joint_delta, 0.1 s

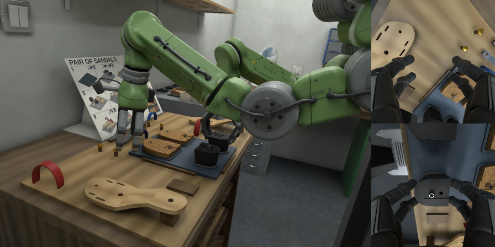R joints -27 -43 71 86 120 149 147, 338 -61 72, 0 1 -100, 100 0 0, 57, tips 19 -36 146, 18 37 146, -18 37 146, -18 -36 146. L joints -1 -17 67 68 126 140 -105, 512 189 113, 16 0 -99, 60 -79 10, 66, tips 19 41 146, 18 -41 146, -18 -41 146, -18 42 146. Torso joints 764. Base. Camera 155 671 365, 36 -87 -33, -91 -41 7

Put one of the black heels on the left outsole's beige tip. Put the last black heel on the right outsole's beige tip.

R535468592458461547427519t499489500i500509500m500508500r500491500 L451513426583540426835501t500500500i500500500m500500500r500500500 B500500500
